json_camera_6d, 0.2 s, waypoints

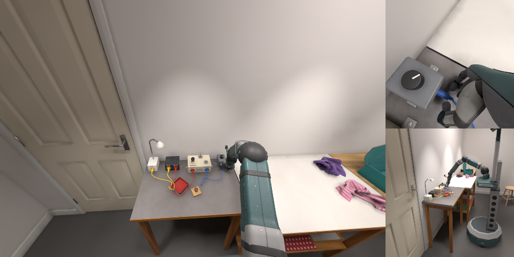R 235 306 1003, -56 50 66, 81 48 34, 16, tips 16 25 107, 17 68 108, 7 44 65. Base. Camera 827, 0 -84 -54
{"arm": {"position": [0.235, 0.306, 1.003], "rotation": [0.146, -0.725, 0.673, 0.813, 0.475, 0.336], "gripper": 0.016, "thumb": [0.016, 0.025, 0.107], "index": [0.017, 0.068, 0.108], "middle": [0.007, 0.044, 0.065]}, "base": [0.000, 0.000, 0.000]}

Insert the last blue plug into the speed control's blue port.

{"arm": {"position": [0.244, 0.301, 0.980], "rotation": [0.141, -0.738, 0.660, 0.818, 0.462, 0.342], "gripper": 0.031, "thumb": [0.015, 0.016, 0.107], "index": [0.016, 0.078, 0.107], "middle": [0.006, 0.044, 0.071]}, "base": [0.000, 0.000, 0.000]}
